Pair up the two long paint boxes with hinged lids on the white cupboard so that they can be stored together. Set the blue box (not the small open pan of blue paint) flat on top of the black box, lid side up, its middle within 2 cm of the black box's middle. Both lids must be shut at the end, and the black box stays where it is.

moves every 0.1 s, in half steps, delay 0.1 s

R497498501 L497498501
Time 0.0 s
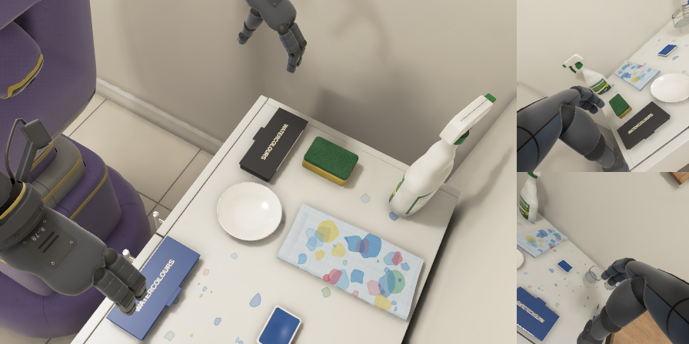C559 R467631296500600500587500450082t517489604i526592607m507592607e389614266 L519647404500600500414501550083t517511604i526408607m507408607e486643479

L491498488
L482498467
L470500440
L457504417e525504422
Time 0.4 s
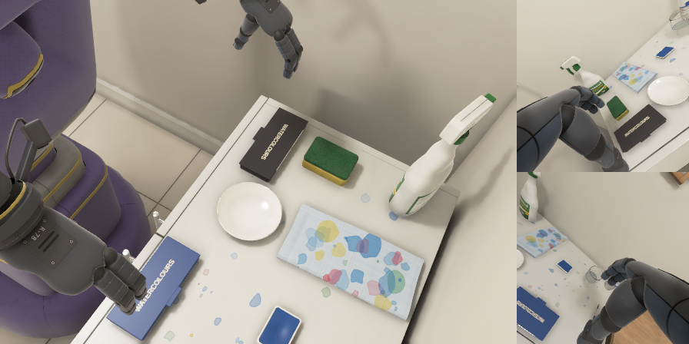C559 R467631296499600500587500450082t517489604i526592607m507592607e389614266 L517647399500600500414500550083t517511604i526408607m507408607e487644476

L448510400e525498413
L447514395e523490410
L445520394e513496404
L444526395e501510400
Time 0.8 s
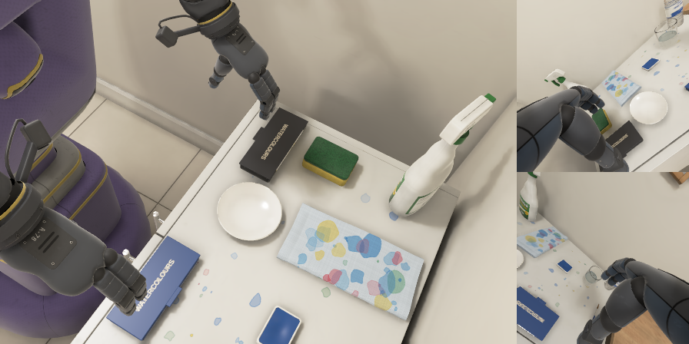C559 R467631296499600500587500450082t517489604i526592607m507592607e389614266 L506650377501600500414500550083t517511604i526408607m507408607e492644458

L446534396e489518397
L447538397e481518402
L448542400
L449546403e470512414
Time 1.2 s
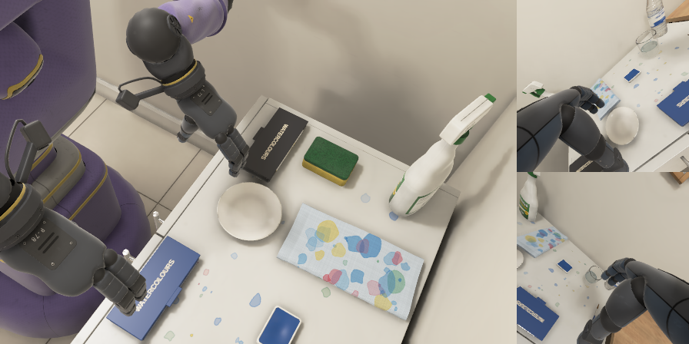C559 R467631296499600500587500450082t517489604i526592607m507592607e389614266 L495658354500600500414500550083t517511604i526408607m507408607e491646436

L450554405e475498422
L453560407e470498426
L458566419e461512435
L463566431e459518447
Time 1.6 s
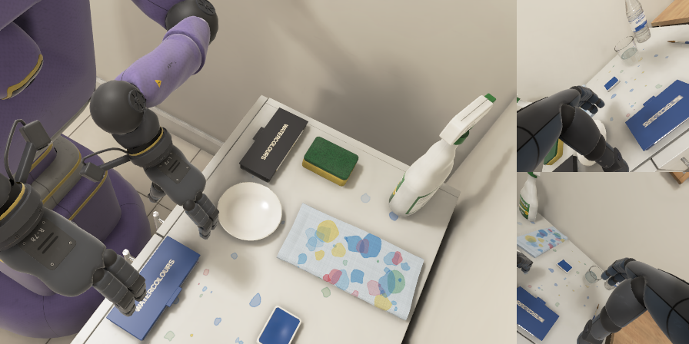C559 R467631296499600500587500450082t517489604i526592607m507592607e389614266 L485671333501600501413500550083t517511604i526408607m507408607e484647419

L472558452
L483544472
L492526486
L497510496
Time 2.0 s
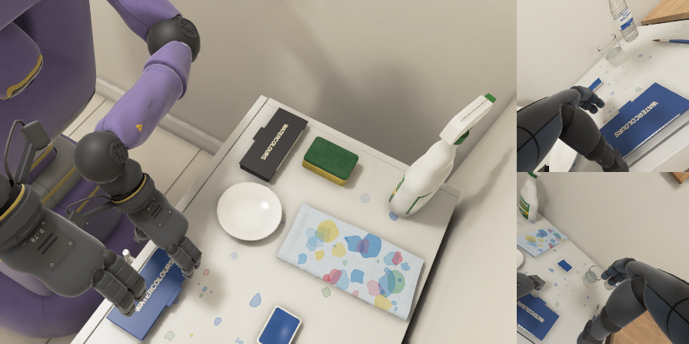C559 R467631296499600500587500450082t517489604i526592607m507592607e389614266 L480683324500600500414500550083t517511604i526408607m507408607e477651410

hold
L500498504500498500500
hold
L499496502
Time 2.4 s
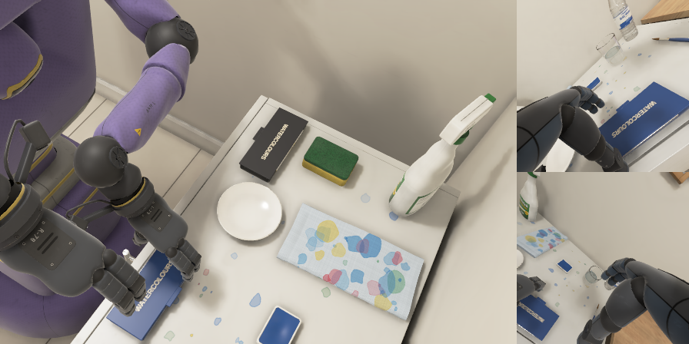C559 R467631296499600500587500450082t517489604i526592607m507592607e389614266 L479684323500600500413500550083t517511604i526408607m507408607e476652409

L499506502
L500520500499498502500
L499536502499496502500
L497544501
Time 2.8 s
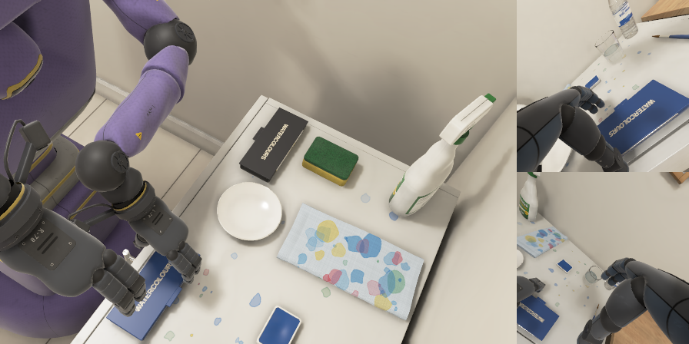C559 R467631296499600500587500450082t517489604i526592607m507592607e389614266 L480687323500600500413500549083t517511604i526408607m507408607e475653409

L497540501
L499526502
L500514504
hold
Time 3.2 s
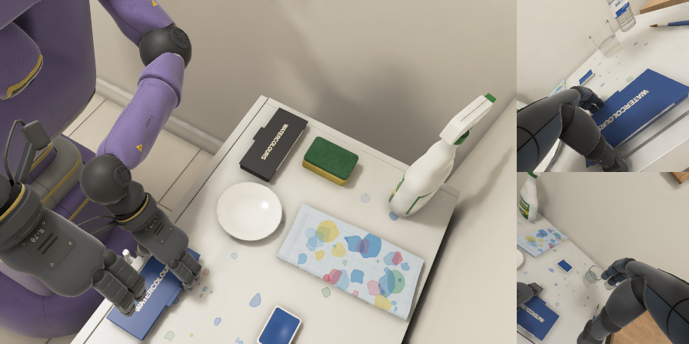C559 R467631296499600500587500450082t517489604i526592607m507592607e389614266 L479695323500600500412500548083t517511604i526408607m507408607e473656410

hold
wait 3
L498494503
hold
hold
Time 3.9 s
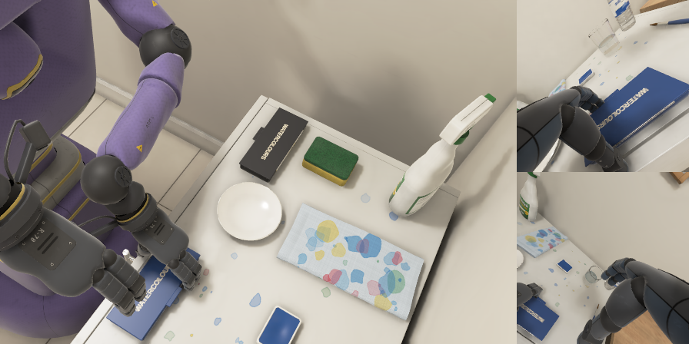C559 R467631296499600500587500450082t517489604i526592607m507592607e389614266 L479695323500600500412500548083t517511604i526408607m507408607e473656410

Lt500499500i500501500m500501500
Lt500496501i500505500m500505500
hold
Lt500492501i500505500m500505500
Lt500493501i500505500m500505500
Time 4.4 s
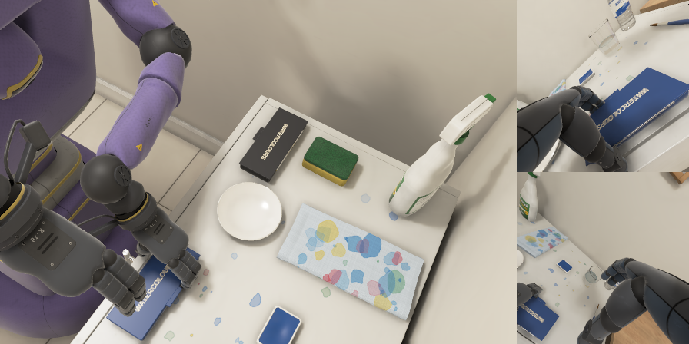C559 R467631296499600500587500450082t517489604i526592607m507592607e389614266 L479695323500600500412500548080t517507605i526412607m507412607e473656410

Lt500494500i500505500m500505500
Lt500495500i500505500m500505500
Lt500496500i500505500m500505500
Li500505500m500501500
Lt500493500m500502500
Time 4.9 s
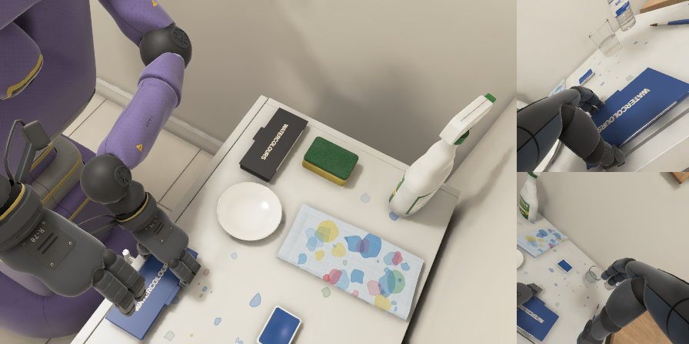C559 R467631296499600500587500450082t517489604i526592607m507592607e389614266 L479695323500600500412500548066t517500606i526418606m507418606e473656410

Lt500482500i500511500m500505500
Lt501473498i500518499m500509500
Lt501472498i500520498m500511500
L501480503t501472497i500522498m500512500
L503458506e515480497
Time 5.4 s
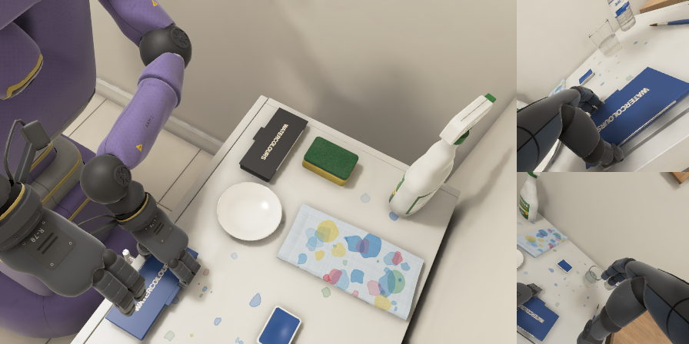C559 R467631296499600500587500450082t517489604i526592607m507592607e389614266 L479695323500600500412500548062t517497606i526419607m507419607e473656410

L515436522
L531422547
L549430576
L562452594500502500500
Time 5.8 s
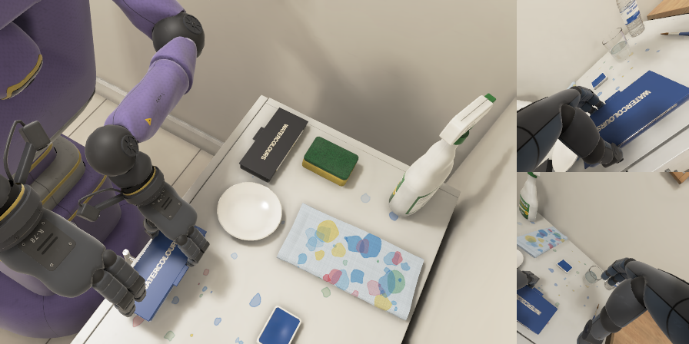C559 R467631296499600500587500450082t517489604i526592607m507592607e389614266 L484681330500600500412500548062t517497606i526419607m507419607e479652414

L568472604e546490602
L570482608e540488609
L572488609e529488612
L570494608e519486614
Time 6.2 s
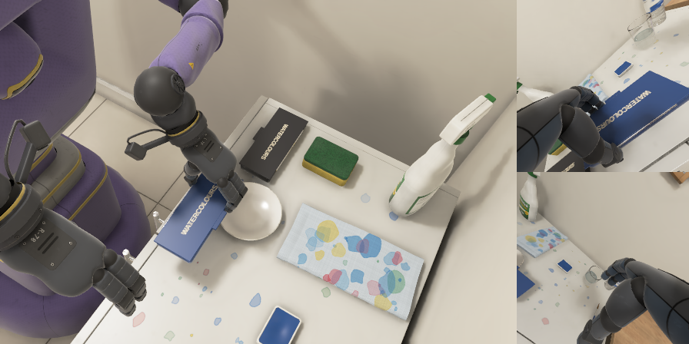C559 R467631296499600500587500450082t517489604i526592607m507592607e389614266 L499676352500600500413500549062t517497606i526419607m507419607e488650435

L570498608e510482613
L570500608e500478610
L570504608500502500500e493476606
L570506608e487474601
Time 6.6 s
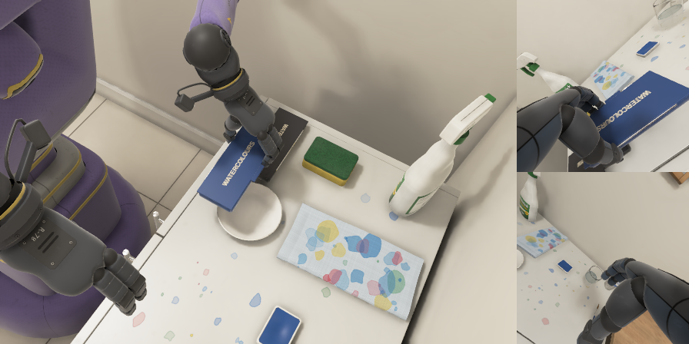C559 R467630296499600500587500450082t517489604i526592607m507592607e389614266 L515676376500600500413500549062t517497606i526419607m507419607e491646460

L566514599e483474587
L559522588
L540532564
L497492498
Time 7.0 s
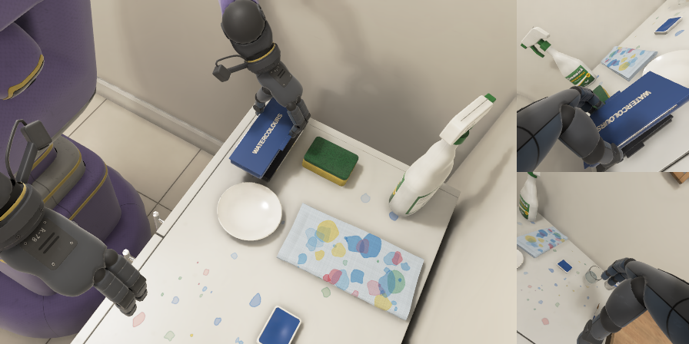C559 R467631296499600500587501450082t517489604i526592607m507592607e389614266 L526680393499600500413499550062t517497606i526419607m507419607e488641479

L499496502500500500500
hold
hold
hold
L497496501
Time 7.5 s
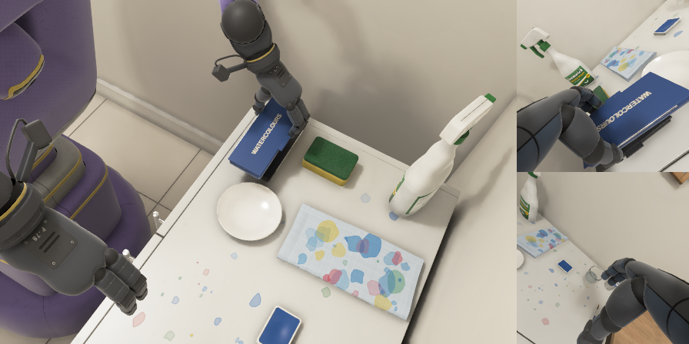C559 R468631296499600500587500450082t517489604i526592607m507592607e390614266 L526680392499600500414499550062t517497606i526419607m507419607e488641479

Le498510495
hold
Le495516493
L498496499
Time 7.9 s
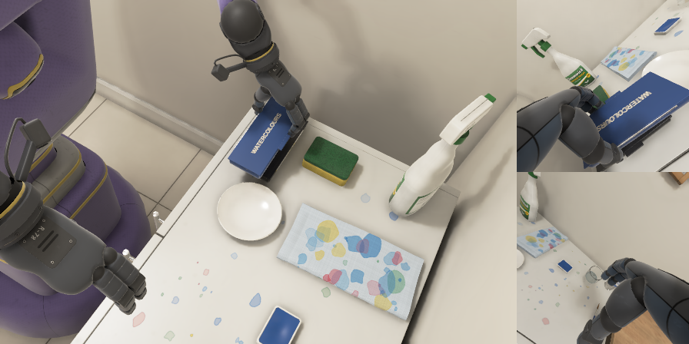C559 R467630296499600500587500450082t517489604i526592607m507592607e390614266 L526680393499600500413500550062t517497606i526419607m507419607e487642479

hold
hold
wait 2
Le495516493
Le486532488
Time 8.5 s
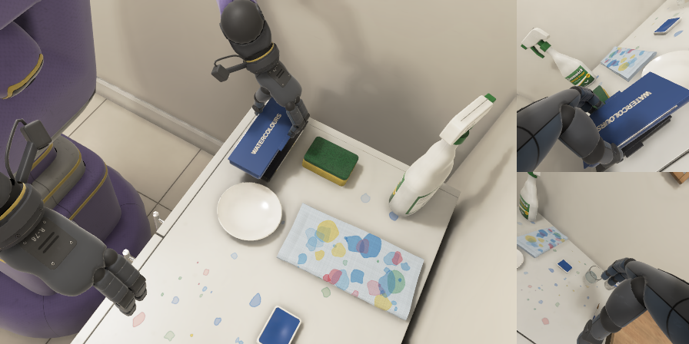C559 R467631296499600500587500450082t517489604i526592607m507592607e389614266 L526680393499600500413499550062t517497606i526419607m507419607e486644478

Le482540483
Lt503472497e481542480
Le480544478
Le479544477
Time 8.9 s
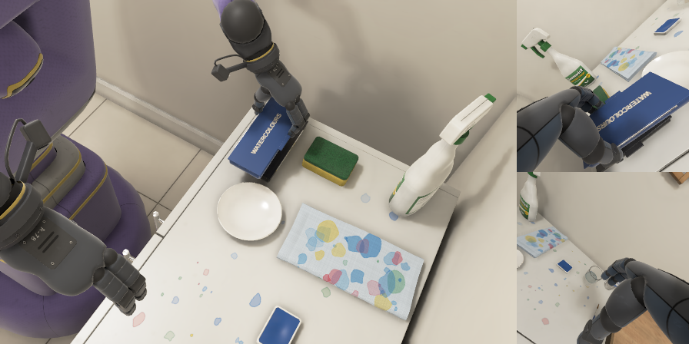C559 R467631296499600500587500450082t517489604i526592607m507592607e389614266 L526680393499600500413499550062t517497606i526419607m507419607e483651476

Le476544473
Le481534476
hold
hold
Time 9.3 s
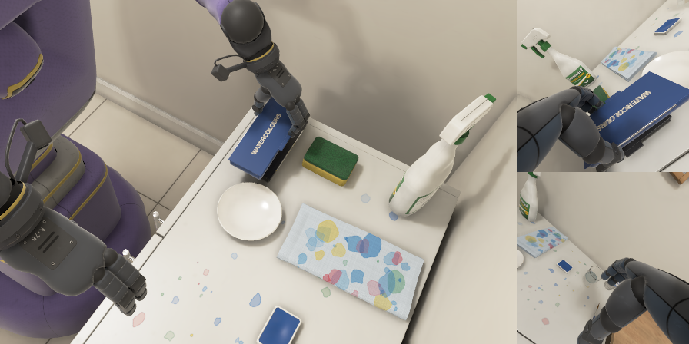C559 R467631296499600500587500450082t517489604i526592607m507592607e389614266 L526680392499600500414500550062t518497606i526419607m507419607e478660471

hold
L509508517
L520520534t501472497
L520526534500498500500
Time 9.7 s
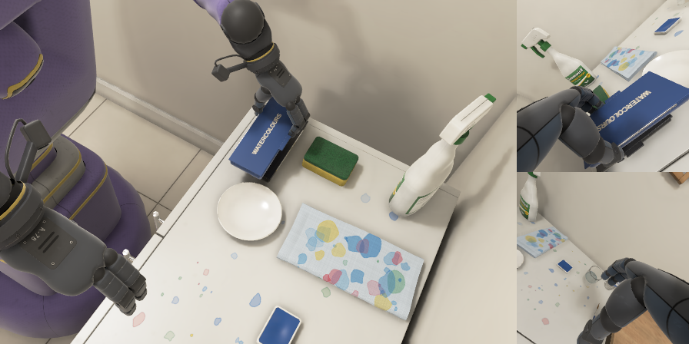C559 R467631296499600500587500450082t517489604i526592607m507592607e389614266 L527681394500600500413500550062t518497606i526419607m507419607e477660472

L512522523
L505512512
hold
hold
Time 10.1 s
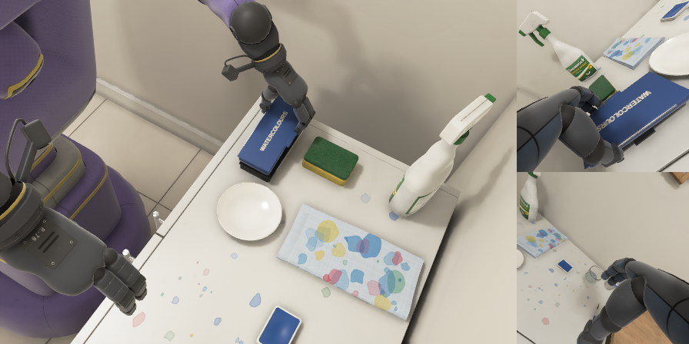C559 R467631296499600500587500450082t517489604i526592607m507592607e389614266 L530686399499600500413500549062t518497606i526419607m507419607e476660476

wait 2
L498496499
L497496498
Lt500472497
hold
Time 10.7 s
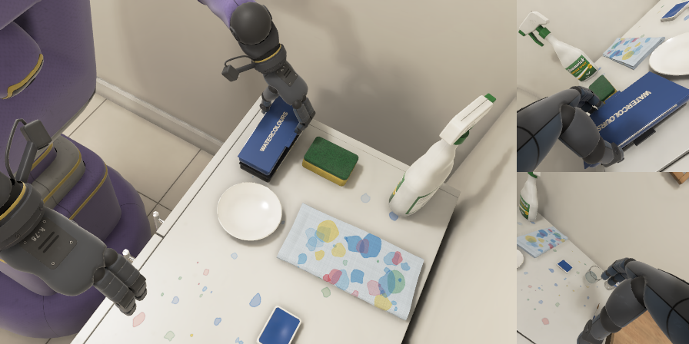C559 R467631296499600500587500450082t517489604i526592607m507592607e389614266 L530686399500600500413500549062t518497606i526419607m507419607e476660476

hold
L498498499
L500504500
L502506501
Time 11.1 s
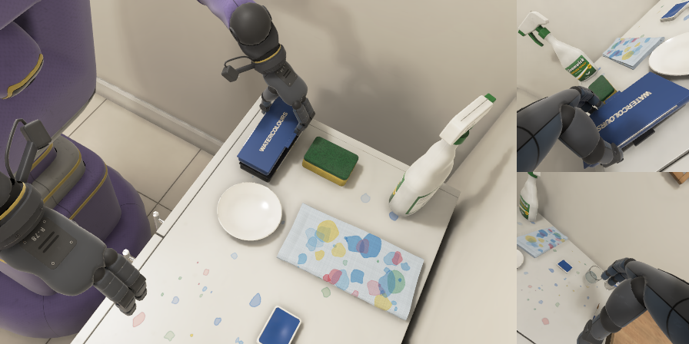C559 R467631296499600500587500450082t517489604i526592607m507592607e389614266 L530687398499600500413500549062t517497606i526419607m507419607e476661476

L502506501
L500508500
L500508500
L499508502
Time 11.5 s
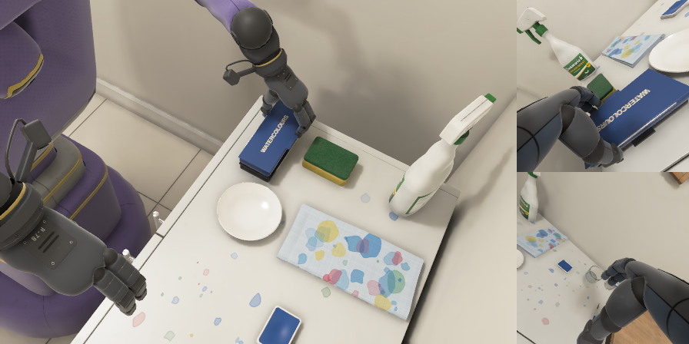C559 R467631296499600500587500450082t517489604i526592607m507592607e389614266 L531689398499600500413500549062t517497606i526419607m507419607e475661476

L497508501
L497508501
L497496501
hold
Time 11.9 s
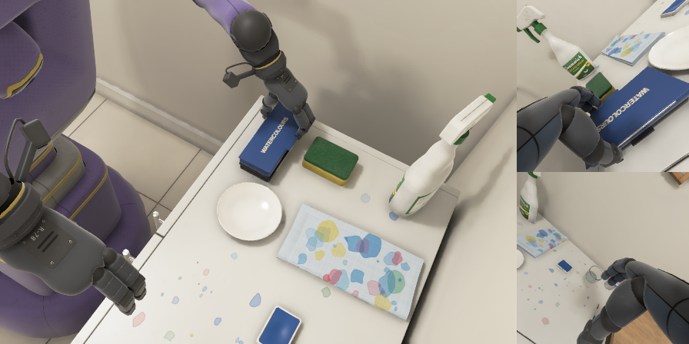C559 R467630296499600500587500450082t517489604i526592607m507592607e389614266 L531690398500600499413500549062t517497606i526419607m507419607e474662476

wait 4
Lt501475498i500519498m500511500
L500500500t500489500i500509500m500505500
Lt500501500i500499500m500499500
L497498501t500502500i500497500m500497500
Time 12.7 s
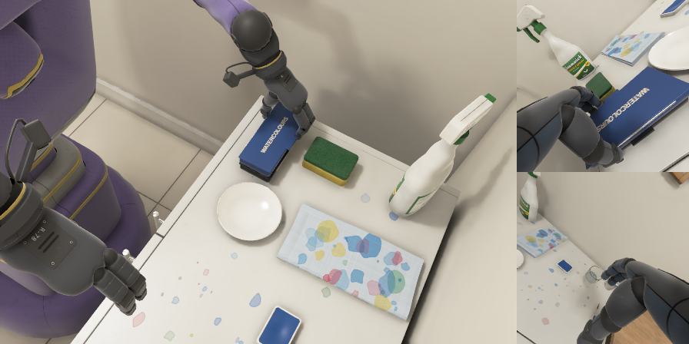C559 R467631296499600500587500450082t517489604i526592607m507592607e389614266 L531690398500600500413500549062t517497606i526419607m507419607e475662476

L497496501t500503500i500495500m500495500
L497490501t500512499i500489500m500489500
L497474501t500513498i500491500m500491500
L497456501t500509498i500495500m500495500
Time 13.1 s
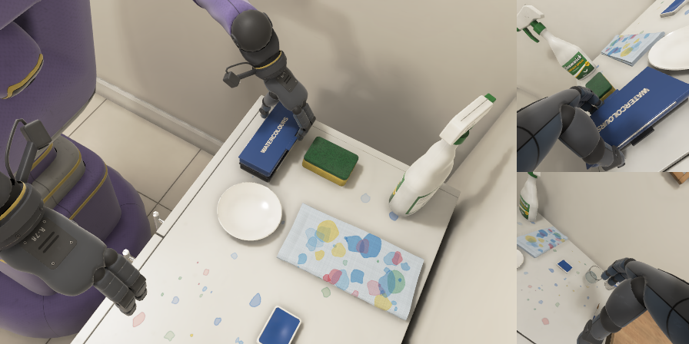C559 R467631296499600500587500450082t517489604i526592607m507592607e389614266 L531690398499600500413500549074t517503606i526413607m507413607e475662476

L495434497t500502499
L486418492
L469426485
L455444477
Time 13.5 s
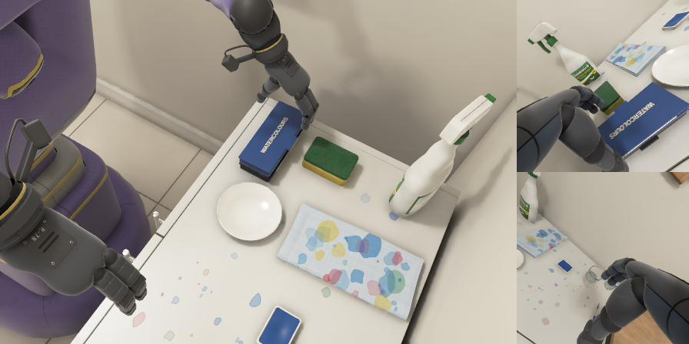C559 R467631296499600500587500450082t517489604i526592607m507592607e389614266 L529677398500600500413500549083t517511604i526408607m507408607e478658474

L455466477
L466482483
L480492491
L492496498
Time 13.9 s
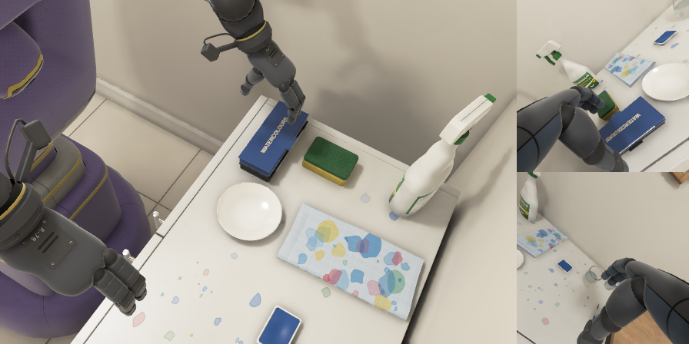C559 R467631296499600500587500450082t517489604i526592607m507592607e389614266 L521669393500600500413500549083t517511604i526408607m507408607e480658471

hold
hold
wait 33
L495532502
L493566505
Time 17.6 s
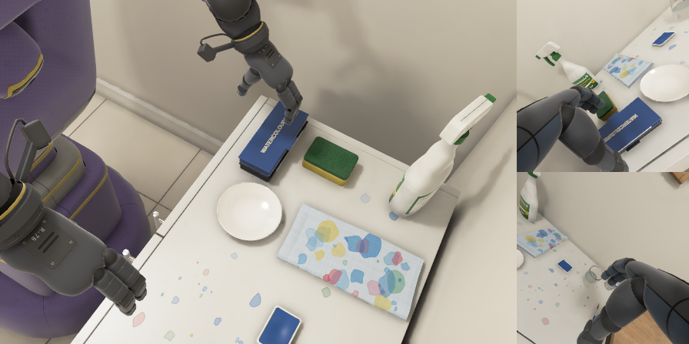C559 R467631296499600500587500450082t517489604i526592607m507592607e389614266 L520669393499600500413500549083t517511604i526408607m507408607e480658470

L492566507
L495548504
L496524503
L497506501
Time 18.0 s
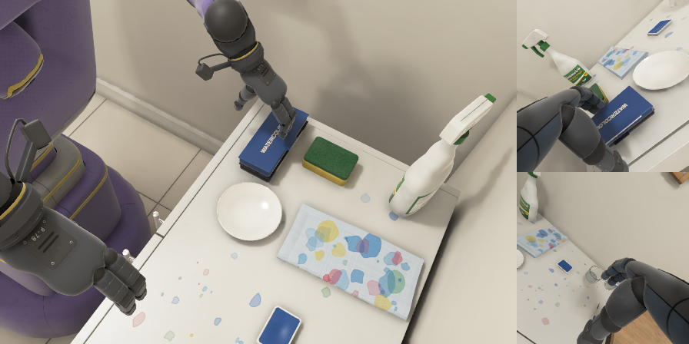C559 R467631296499600500587500450082t517489604i526592607m507592607e389614266 L519682394499600500413499549083t517511604i526408607m507408607e475662474

hold
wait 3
L499502502
L499506502
L497510501
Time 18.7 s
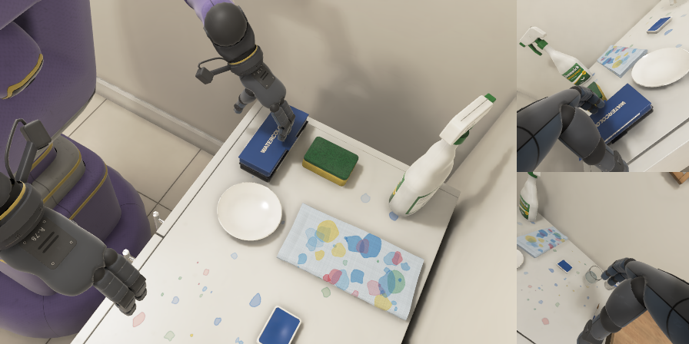C559 R467631296499600500587500450082t517489604i526592607m507592607e389614266 L519683394499600500413500549083t517511604i526408607m507408607e474663474

L497510501
L497508501
L499508502
L500510500
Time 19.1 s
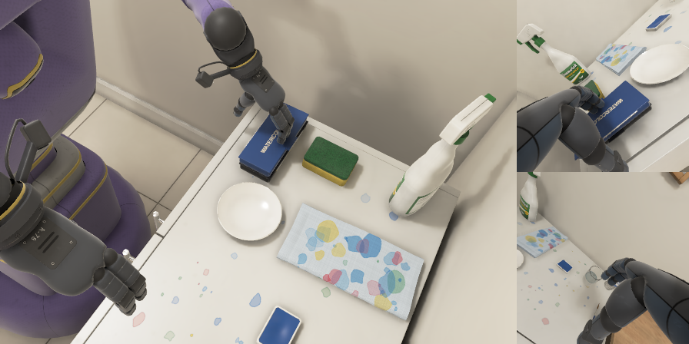C559 R467631296499600500587500450082t517489604i526592607m507592607e389614266 L519686394499600500413500549083t517511604i526408607m507408607e474663474

L500510500
L499498502500500500500
hold
hold
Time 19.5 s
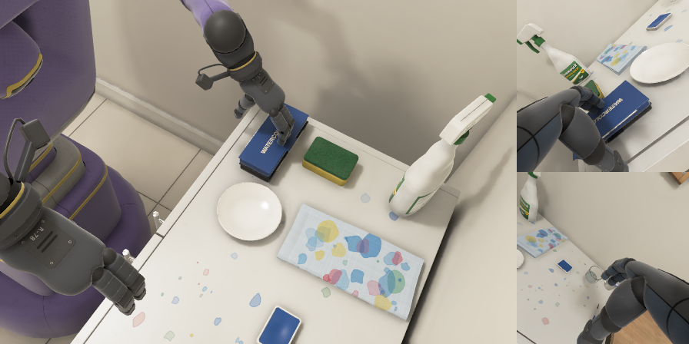C559 R467631296499600500587500450082t517489604i526592607m507592607e389614266 L519687394500600499413501549083t517511604i526408607m507408607e473664474

L497498501
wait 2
L497492501
L497464501
L496430500
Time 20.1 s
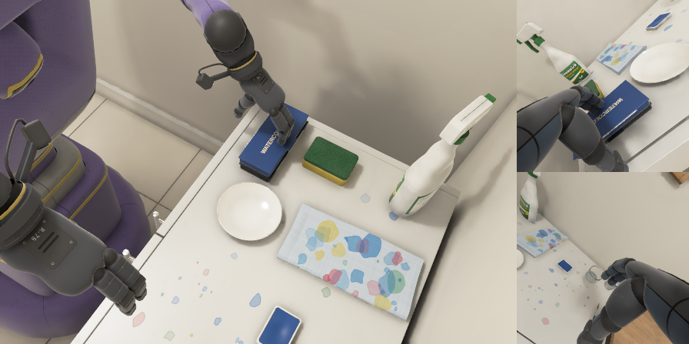C559 R467631296499600500587500450082t517489604i526592607m507592607e389614266 L519686394500600500413500549083t517511604i526408607m507408607e473664474

L483408497
L472404493
L478438495
L490476497
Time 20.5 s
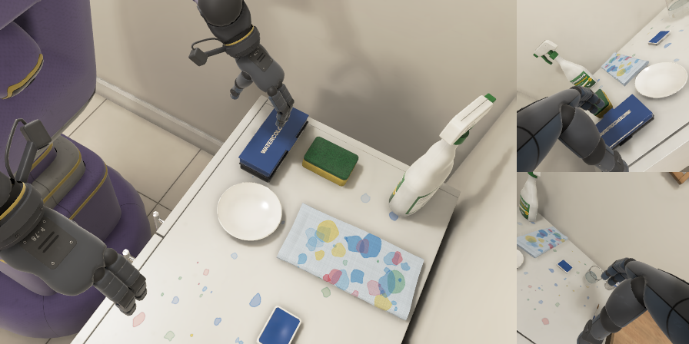C559 R467631296499600500587500450082t517489604i526592607m507592607e389614266 L516669393500600500413500549083t517511604i526408607m507408607e479660471

L497496501
hold
hold
hold
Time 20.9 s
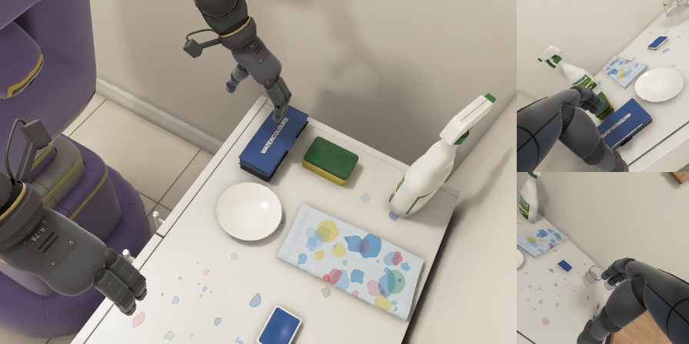C559 R467631296499600500587500450082t517489604i526592607m507592607e389614266 L515667393500600500413500549083t517511604i526408607m507408607e480659470

hold
hold
hold
hold
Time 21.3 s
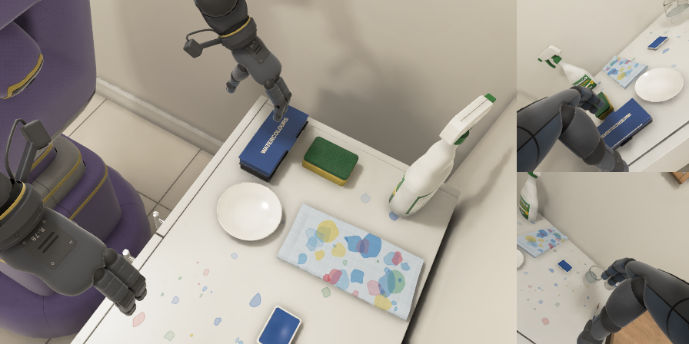C559 R467631296499600500587500450082t517489604i526592607m507592607e389614266 L515667393500600500413500549083t517511604i526408607m507408607e480659470

hold
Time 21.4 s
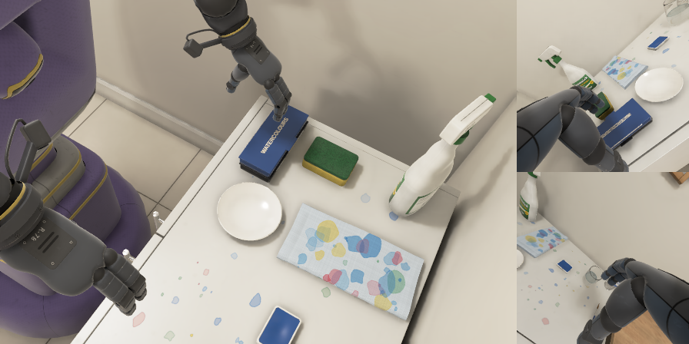C559 R467631296499600500587500450082t517489604i526592607m507592607e389614266 L515667393500600500413500549083t517511604i526408607m507408607e480659470

hold
hold
hold
hold
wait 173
done
